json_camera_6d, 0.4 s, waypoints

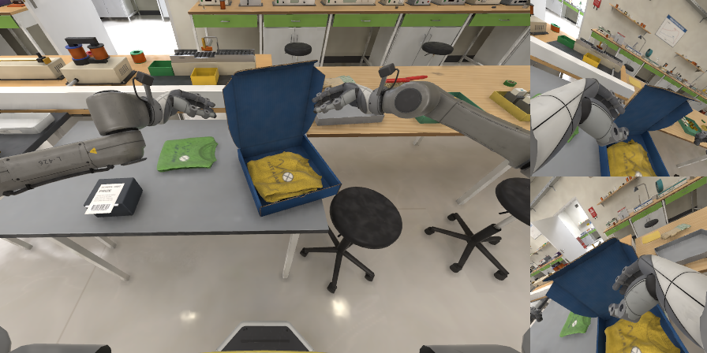R 156 -208 610, -88 23 41, 14 -70 70, 28, tips 15 29 134, 25 73 135, 6 73 135, -11 73 131. L -156 -187 591, 85 12 51, 32 66 -68, 28, tips 15 -29 134, 25 -72 136, 7 -73 135, -11 -73 131. Base. Head 0 49. Camera 623, 0 -66 -75
{"right": {"position": [0.156, -0.208, 0.610], "rotation": [-0.449, -0.674, -0.587, 0.139, -0.701, 0.700], "gripper": 0.028, "thumb": [0.015, 0.029, 0.134], "index": [0.025, 0.073, 0.135], "middle": [0.006, 0.073, 0.135], "ring": [-0.011, 0.073, 0.131]}, "left": {"position": [-0.156, -0.187, 0.591], "rotation": [0.414, -0.744, -0.525, 0.316, 0.658, -0.683], "gripper": 0.028, "thumb": [0.015, -0.029, 0.134], "index": [0.025, -0.072, 0.136], "middle": [0.007, -0.073, 0.135], "ring": [-0.011, -0.073, 0.131]}, "base": [0.000, 0.000, 0.000], "head": [0.001, 0.850]}

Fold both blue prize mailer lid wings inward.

{"right": {"position": [0.203, -0.248, 0.642], "rotation": [-0.609, -0.748, -0.263, 0.409, -0.580, 0.704], "gripper": 0.028, "thumb": [0.014, 0.029, 0.134], "index": [0.025, 0.073, 0.135], "middle": [0.006, 0.073, 0.135], "ring": [-0.011, 0.074, 0.131]}, "left": {"position": [-0.154, -0.197, 0.598], "rotation": [0.484, -0.859, -0.168, 0.619, 0.472, -0.627], "gripper": 0.028, "thumb": [0.015, -0.028, 0.134], "index": [0.025, -0.072, 0.136], "middle": [0.007, -0.073, 0.135], "ring": [-0.011, -0.073, 0.131]}, "base": [0.000, 0.000, 0.000], "head": [0.002, 0.851]}
